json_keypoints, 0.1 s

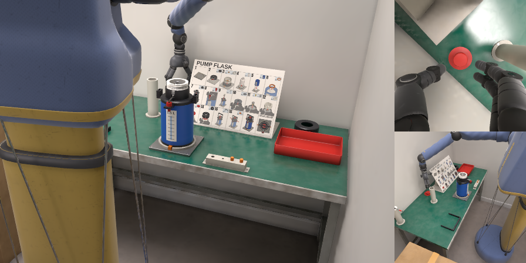R 964 -159 140, -1 1 -100, -56 83 1, 64, tips 0 -44 177, 15 43 178, -15 43 178. Base. Camera -1075 -555 846, 89 13 -43, 15 -99 2
{"arm": {"points": [965.2, -159.9, 260.3, 987.6, -194.1, 140.0, 940.7, -124.6, 140.7], "thumb": [0.0, -43.9, 176.6], "index": [15.2, 42.6, 178.2], "middle": [-15.2, 42.6, 178.2]}, "base": [0.0, 0.0, 0.000]}

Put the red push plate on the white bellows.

{"arm": {"points": [969.2, -156.7, 212.4, 992.7, -191.3, 92.4, 945.8, -121.8, 92.5], "thumb": [0.0, -43.7, 176.6], "index": [15.2, 42.9, 178.2], "middle": [-15.2, 42.9, 178.2]}}
